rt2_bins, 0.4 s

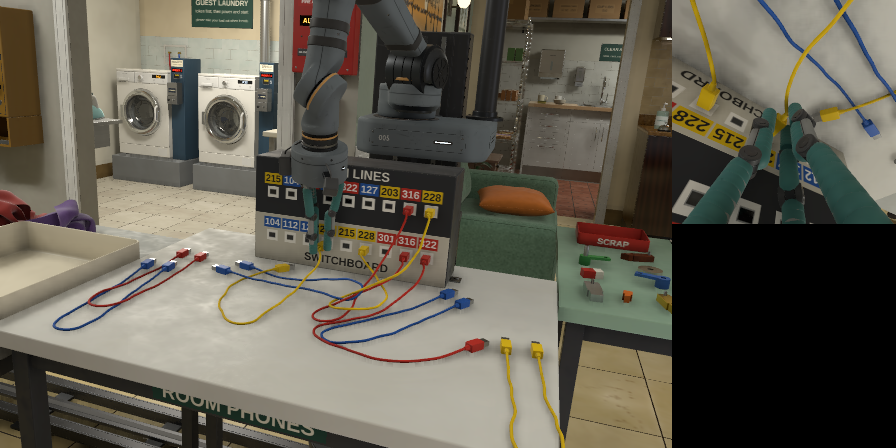R 421 -74 65, -22 -5 -97, 95 -25 -20, 18. Base. Camera 1434 292 396, -92 -30 -26, -32 94 5

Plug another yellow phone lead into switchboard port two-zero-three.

0 127 129 126 128 128 128 236 128 128 128
